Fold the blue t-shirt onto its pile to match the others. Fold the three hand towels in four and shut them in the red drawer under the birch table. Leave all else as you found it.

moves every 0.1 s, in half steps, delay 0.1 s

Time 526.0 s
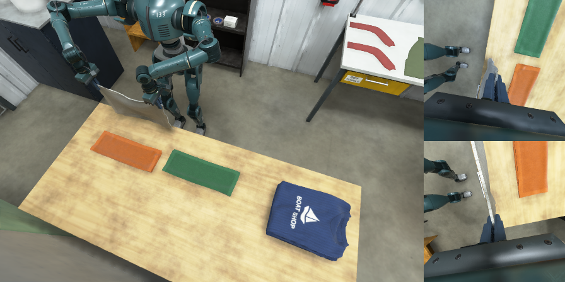C562 R337718447508600497464500407003e301653517 L427717412510599497464500407003e492651438

R484528463 L484526463
R485526460 L484526461
R485526460 L485526460
R484528463 L486530462498500501500
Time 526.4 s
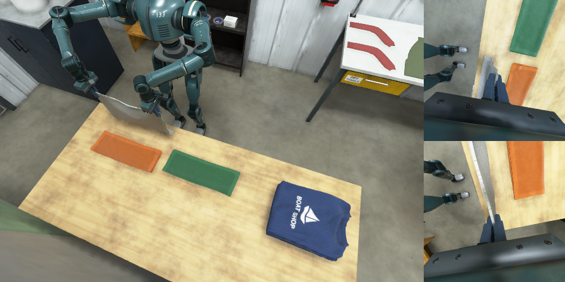C562 R334724440509600497464500407003e304657511 L424723405510599497464500407003e486655436

R485530465496500502500 L485530465
R488530466e517508476 L486532467496500502500
R486532467496500502500e518512473 L486532467
R487532464496500502500 L488534466496498502500
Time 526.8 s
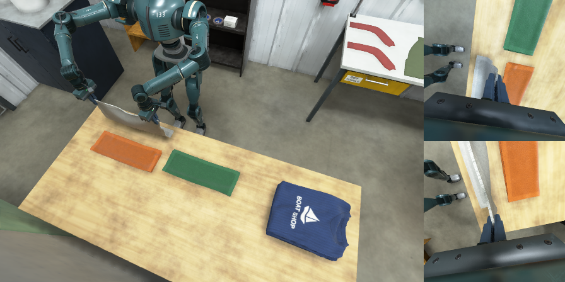C562 R331730432508600496464499407003e308660505 L421730397509599495464499407003e481660435

R486536467496500502500 L488534466496498502500
R487536468496502502500 L487536468496500502500
R487534468496502502500 L487536468496500500500
R487536468496500502500 L487536468496500500500
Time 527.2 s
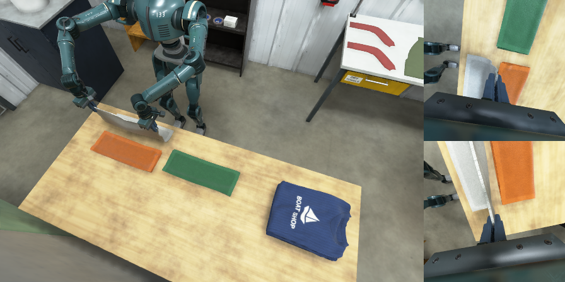C562 R328737425507600494464497407003e312665500 L419737390508599494464497407003e474665435

R488536470495500503500 L488538470496500502500
R491534473 L489534472
R491530478496500502500 L490530478496500502500
R493524481 L492524484
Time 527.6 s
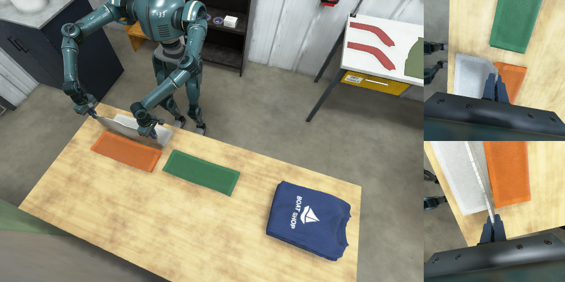C562 R326745419506599492464494407003e316670495 L417745384508599491464495407003e467671435

R494516487 L495516489
hold
L499502498498498501500
hold
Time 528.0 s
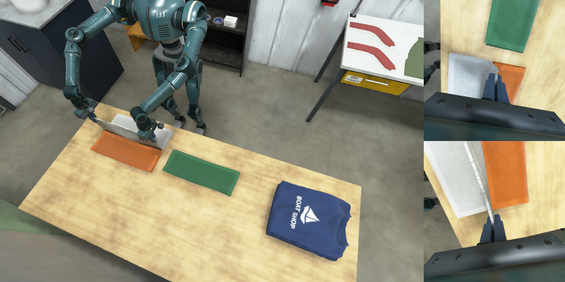C562 R325749416506599491464493407003e319673493 L415749381508599490464494407003e464674436

R500500500
hold
hold
hold
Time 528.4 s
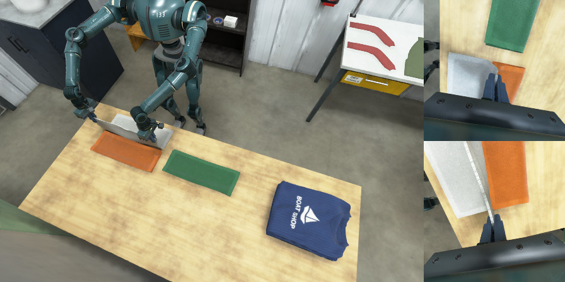C562 R325749416506599490464493407003e319673493 L415749381507599490464493407003e464674436

hold
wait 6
R502502504496500502500 L502500504498500501500
R502504508493500503500 L503504510495500503500
R502506514489500505500 L506506517489500505500
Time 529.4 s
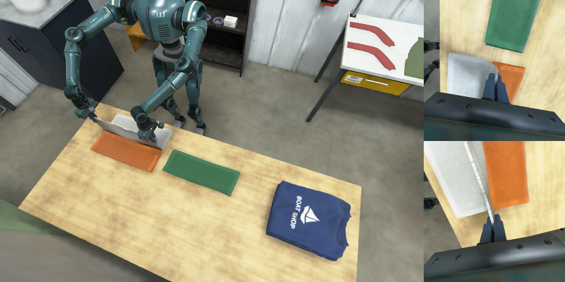C562 R325749416505599489464492407003e319673494 L415749382507599489464492407003e465673436

R504508522487500504500 L509508522486500507500
R508510525483500506500 L510512526485502510500
R509512527481500507500 L509514529485502510500
R509516529483500506500 L509516529485500510500e542486500
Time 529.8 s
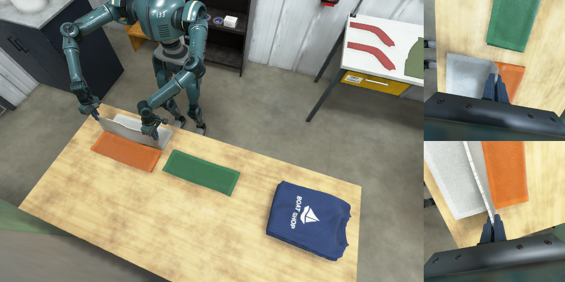C562 R326751421500598478464480409003e312671500 L417751386501598478464480409003e475671435

R509518529487500504500 L509518529486500507500
R509520527488498503500 L510520531489500505500
R509522527490498503500 L510522531492500506500
R509524527491500504500 L511524528492500506500
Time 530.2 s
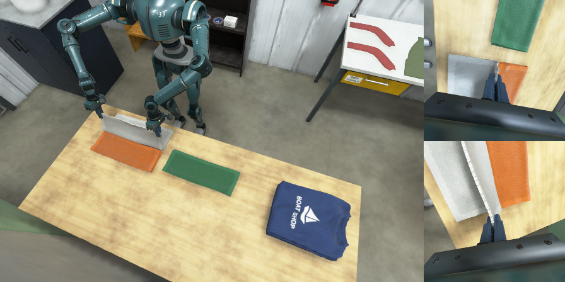C562 R328755427497595469466470411003e307670506 L419755393497595469465470411003e482669435

R508524525491500504500 L510524526491502504500
R509526524491500504500 L509526527489502505500e524518504
R507526523490500503500e493506512 L508526525489500505500e525532506
R507528523488500503500 L508526525489500505500e531542509
